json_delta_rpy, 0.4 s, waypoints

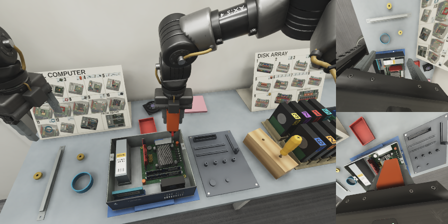R 497 -40 216, -1 0 -100, -5 -100 0, 42. L 430 310 306, 0 0 -100, 97 -23 0, 87. Base. Head -3 47. Camera 131 -4 648, 68 -3 -73, -5 -100 0

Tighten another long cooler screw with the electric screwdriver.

{"right": {"position": {"x": 2.4, "y": -1.6, "z": 0.7}, "rotation": {"roll": 0.0, "pitch": -0.5, "yaw": -0.7}, "grip": 0.29}, "left": {"position": {"x": -0.6, "y": 0.4, "z": 0.3}}, "base": {"forward": 0.1, "left": 0.0, "turn_left": 0.0}, "head": {"pan": 0.2, "tilt": 0.1}}
